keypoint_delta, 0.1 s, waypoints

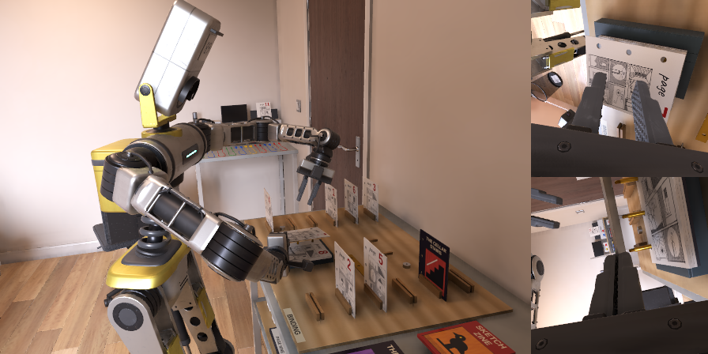R 32 501 1039, 24 14 96, 3 99 -16, 1. L 104 418 1183, -41 88 -23, 91 41 -5, 26. Base. Camera 604, -1 27 96, 100 5 0

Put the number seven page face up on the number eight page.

R502499487501503500501495501 L500500500500500500500500500 B500500500
